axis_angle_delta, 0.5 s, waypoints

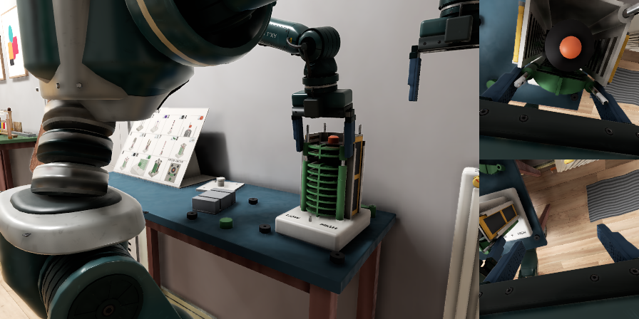R 433 -387 301, 0 0 -100, 10 -99 0, 108. L 383 -175 193, 21 3 -98, 11 -99 -1, 99. Base. Camera -184 -521 285, 67 72 -18, 73 -68 0

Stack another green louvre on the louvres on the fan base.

left position: 0.0 0.0 -1.1; rotation: -0.64 -0.77 -0.09 0.1; gripper: 9.6
base: 0.0 0.0 0.0
